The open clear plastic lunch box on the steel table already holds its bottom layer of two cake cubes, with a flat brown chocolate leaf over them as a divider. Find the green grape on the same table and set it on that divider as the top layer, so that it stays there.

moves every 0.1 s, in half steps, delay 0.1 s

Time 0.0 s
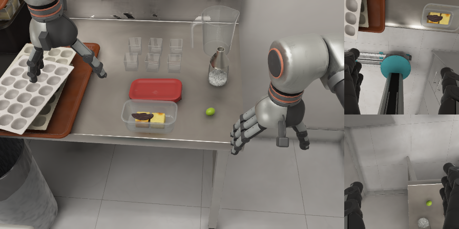C550 R548655358500600500400500508126t500425645i523574647m500574647r477574647e575614281 L438631392500600500600500492126t500576645i523426647m500426647r477426647e360592369

hold
Ri500503499r500503499
Ri500511495r500511495
Ri500517491r500517491
Ri500519489r500519489
Ri500517489r500517489
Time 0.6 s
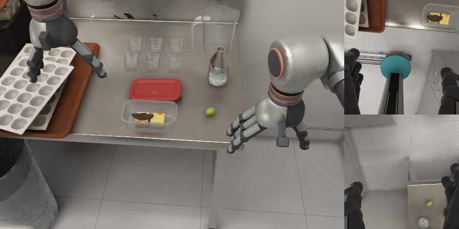C550 R548655358500600500400500508126t500425645i523585641m500574647r477585641e575614281 L438631392500600500600500492126t500576645i523426647m500426647r477426647e360592369

Ri500512491r500512491
Ri500509493r500509493
hold
Rt500501500
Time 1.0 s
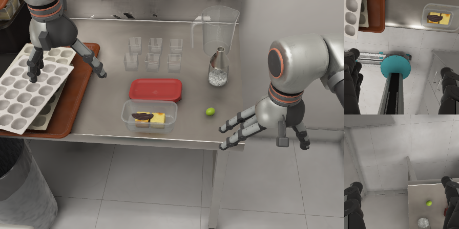C550 R548655358500600500400500508126t500424645i523601630m500574647r477601630e575614281 L438631392500600500600500492126t500576645i523426647m500426647r477426647e360592369

R494504513500506500500t500506500m500494500
R487510531501514498500t500512500m500489500
R480518552503522499500t500511500m500489500
R473524569503530499500t500510499m500490499
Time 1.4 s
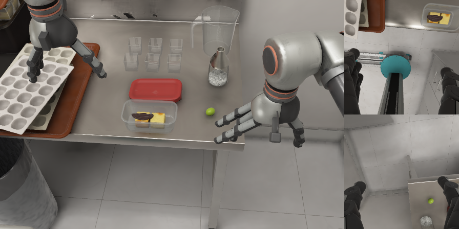C550 R546657363500600500401500515116t500432646i523603629m500565647r477603629e574616285 L438631392500600500600500492126t500576645i523426647m500426647r477426647e360592369

R470526576503534497500t500508499m500489499
R468526575503534497500t500506500m500489500
R468526575503534497500t500506500m500488500
R470526576505534498500t500506500m500487500
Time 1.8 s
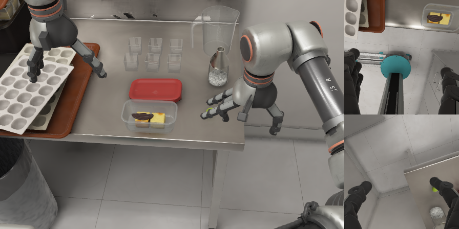C550 R540663379502600502408501539094t500441645i523603629m500553647r477603629e568623301 L438631392500600500600500492126t500576645i523426647m500426647r477426647e360592369

R470530576505534498500t500508500m500488500
R470532574503534497500t500508500m500488500
R470532574504534495500t500509500m500488500
R470534574506534496500t500509500m500488500
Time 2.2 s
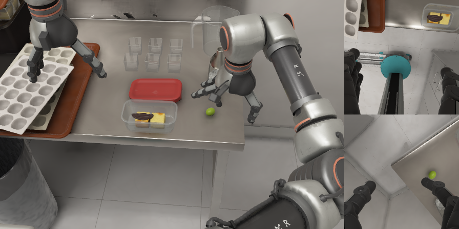C550 R533669396504600503422502562073t500448645i523603629m500539647r477603629e559628316 L438631392500600500600500492126t500576645i523426647m500426647r477426647e360592369

R470536574505534498500t500509500m500494500
R472540571503534497500t500509500m500495500
R473546569505534498500t500509500m500496500
R474550565506534496500t500511500
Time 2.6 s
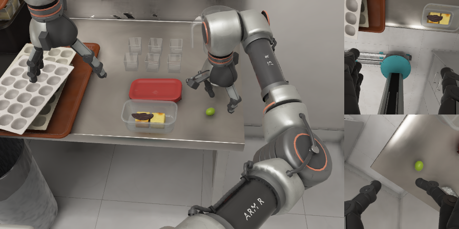C550 R527678412507600503440502580055t500458645i523603629m500530647r477603629e548631329 L438631392500600500600500492126t500576645i523426647m500426647r477426647e360592369

R479548548503528497500t500512500
R489540526503518497500t500503499m500494499
R498526510503510497500t500510497i500497502m500483495r500497502
Rt500504500i500499500m500501500r500499500
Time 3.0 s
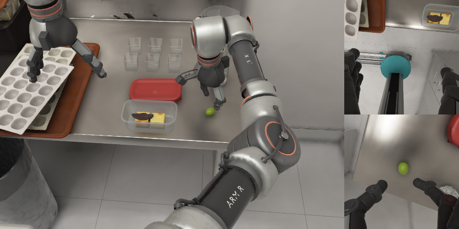C550 R523687421510599504456501590041t500467645i523603629m500525646r477603629e537633337 L438631392500600500600500492126t500576645i523426647m500426647r477426647e360592369

R503502499502502501500t500508499i500499501m500495499r500499501
Rt500501501i500502498m500509502r500502498
hold
R498516504
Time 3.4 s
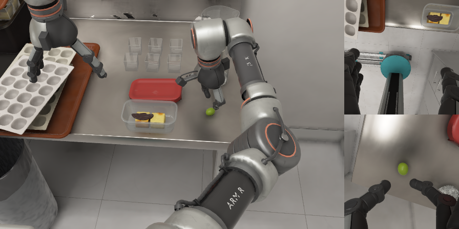C550 R523688421510599504457500590032t500473644i523602630m500522646r477602630e537634337 L438631392500600500600500492126t500576645i523426647m500426647r477426647e360592369

R499540506m500503501
R499552506i500502498r500502498
R498548504i500504496r500504496
R499536502t500505500m500495500
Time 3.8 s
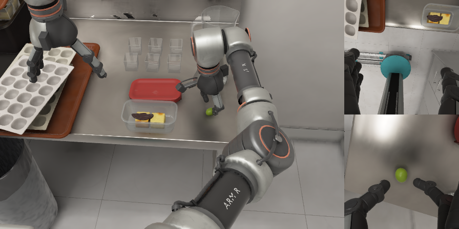C550 R523696422510599504457500590038t500472645i523598633m500527647r477598633e535636338 L438631392500600500600500492126t500576645i523426647m500426647r477426647e360592369

R500524500
R501514498t500505500m500495500
Rt500505500m500495500
R500500500t500505500m500495500
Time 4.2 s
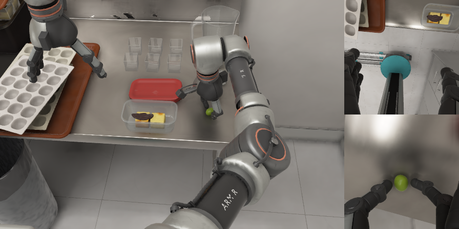C550 R523701422510599504457500590028t500476645i523598633m500522647r477598633e534639338 L438631392500600500600500492126t500576645i523426647m500426647r477426647e360592369

Rt500505500m500495500
Rt500505500m500495500
Rt500502500m500495500
Rt500502499i500504497m500495498r500504497
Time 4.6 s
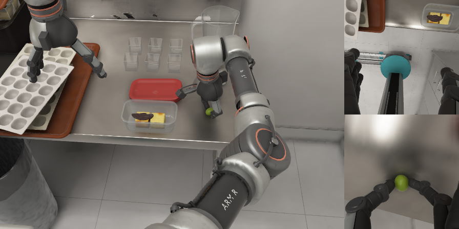C550 R523701422510599505457500590020t500480645i523598633m500518647r477598633e534639338 L438631392500600500600500492126t500576645i523426647m500426647r477426647e360592369

R496488500i500502498r500502498
R492470499t500504499i500500499m500494498r500500499
R474452495500492500500i500498501m500495499r500498501
R451442492500484500500i500495504r500495504
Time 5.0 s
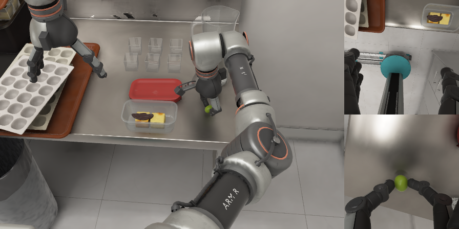C550 R522696422510599505457500590019t500480645i523598632m500517646r477598632e535638338 L438631392500600500600500492126t500576645i523426647m500426647r477426647e360592369

R433442489500478500500
R421450486498476499500
R415460485498474499500
R413468484499474502500
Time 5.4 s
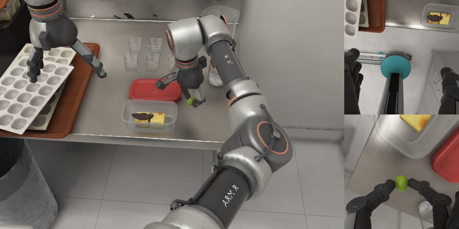C550 R506684419509599507442500581018t500481645i523595636m500517647r477595636e535635339 L438631392500600500600500492126t500576645i523426647m500426647r477426647e360592369

R411474484499474502500
R410478486497476501500i500499501r500499501
R410486486500476500500
R409492485500474500500
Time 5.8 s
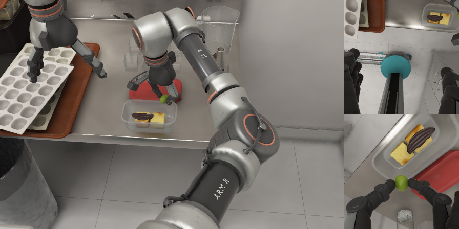C550 R486679416507599508427500569018t500481645i523594636m500517647r477594636e529635343 L438631392500600500600500492126t500576645i523426647m500426647r477426647e360592369

R423502487499478502500i500501499r500501499
R449512491499484502500
R474514495
R490508498500496500500i500499500r500499500
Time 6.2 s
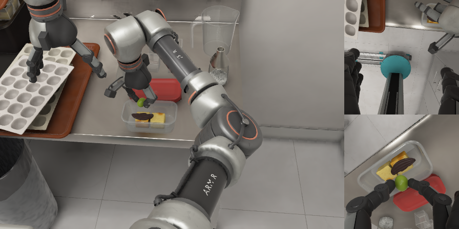C550 R472680413506599509418500557018t500481645i523594636m500517647r477594636e523636346 L438631392500600500600500492126t500576645i523426647m500426647r477426647e360592369

hold
hold
R500504500
R502522501
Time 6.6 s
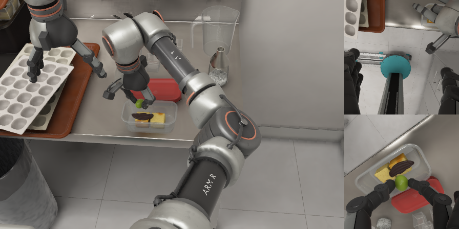C550 R471681413506599509417500556018t500481645i523593636m500517647r477593636e522636346 L438631392500600500600500492126t500576645i523426647m500426647r477426647e360592369

R503538499
R503542499
R502534501
R500522500
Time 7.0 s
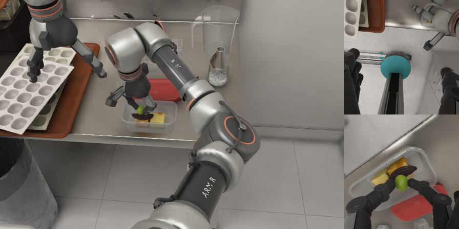C550 R472688413506599509417500556018t500481645i523593636m500517647r477593636e522639345 L438631392500600500600500492126t500576645i523426647m500426647r477426647e360592369

R500514500t500502499m500496498
R500508500t500501500m500499500
R500504500t500499500m500501500
Rt500499500m500501500
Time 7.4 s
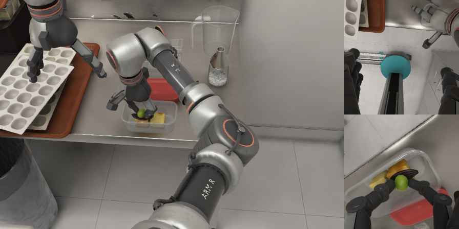C550 R472691413506599509417500556019t500481645i523593636m500517647r477593636e522641344 L438631392500600500600500492126t500576645i523426647m500426647r477426647e360592369

Rt500498500m500502500
Rt500497500m500503500
Rt500494500i500502499m500506500r500502499
Rt500493500i500506496m500508500r500506496
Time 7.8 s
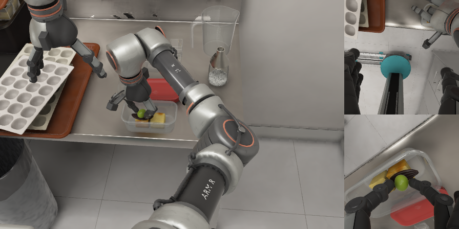C550 R472691413506599509417500556024t500478645i523593636m500520647r477593636e522641344 L438631392500600500600500492126t500576645i523426647m500426647r477426647e360592369

Ri500507495r500507495
R500498500i500506495r500506495
R500496500i500504496r500504496
R500486500i500503497r500503497
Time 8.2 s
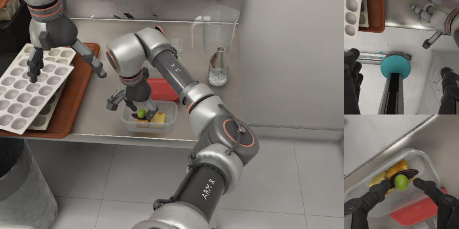C550 R472691413506599509417500556037t500472645i523600631m500527647r477600631e522641344 L438631392500600500600500492126t500576645i523426647m500426647r477426647e360592369

R500470500
R503450499t500495500m500504500
R506430501t500490500m500509500
R518420499t500485499m500514499
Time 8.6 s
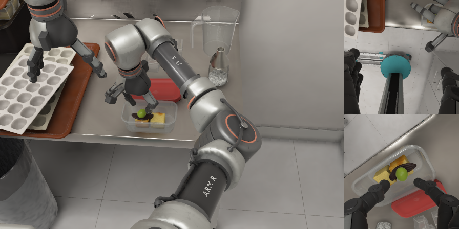C550 R472683413506599509417500556041t500470645i523602629m500529647r477602629e522638345 L438631392500600500600500492126t500576645i523426647m500426647r477426647e360592369

R532422496t500486499m500513499
R543436497t500490500
R547456496t500495500m500504500
R538478499
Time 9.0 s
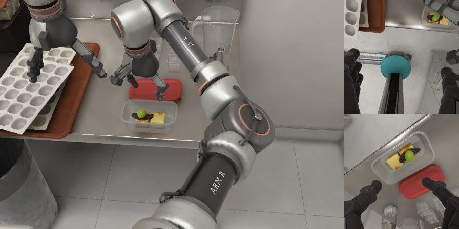C550 R480667412506599509417500556068t500457645i523602629m500542646r477602629e527630345 L438631392500600500600500492126t500576645i523426647m500426647r477426647e360592369

R518492499
R504498500
hold
hold
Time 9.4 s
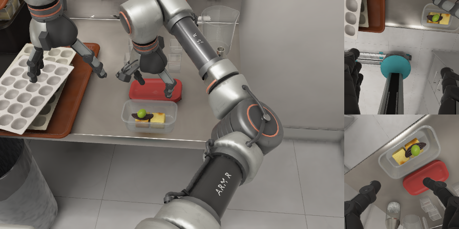C550 R483665412506599509417500556070t500456645i523602629m500543647r477602629e530629344 L438631392500600500600500492126t500576645i523426647m500426647r477426647e360592369

hold
hold
hold
hold
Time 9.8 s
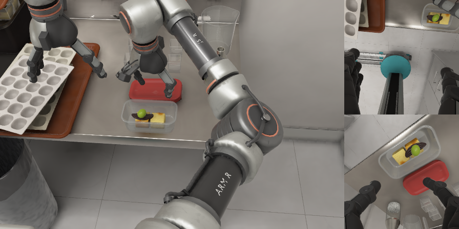C550 R483665412506599509417500556070t500456645i523602629m500543647r477602629e530629344 L438631392500600500600500492126t500576645i523426647m500426647r477426647e360592369

hold
hold
hold
hold
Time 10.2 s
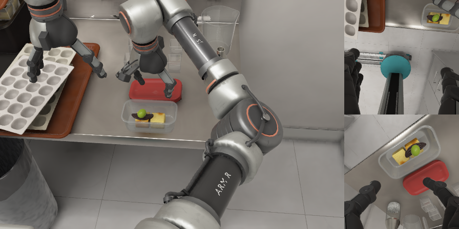C550 R483665412506599509417500556070t500456645i523602629m500543647r477602629e530629344 L438631392500600500600500492126t500576645i523426647m500426647r477426647e360592369

done
